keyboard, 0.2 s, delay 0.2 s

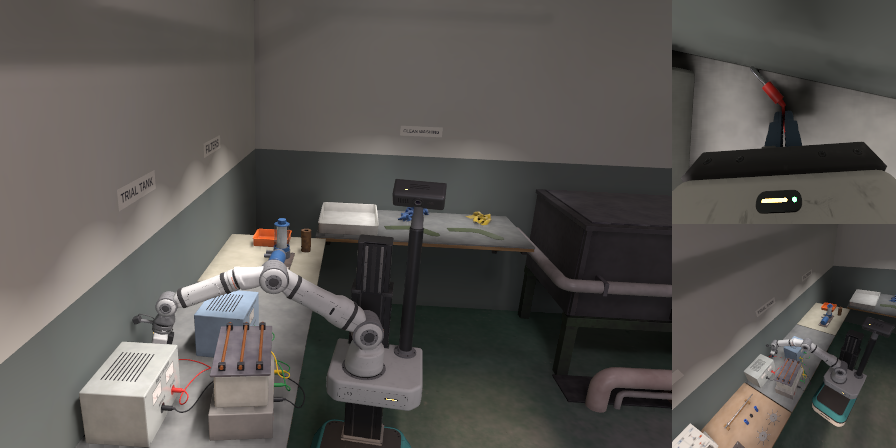R -600 1033 1532, -26 96 -7, -25 0 97, 3. Base. Camera 1048, 1 31 95, 100 -4 0

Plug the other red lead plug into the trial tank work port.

> d10 r5 s4 e2 x3
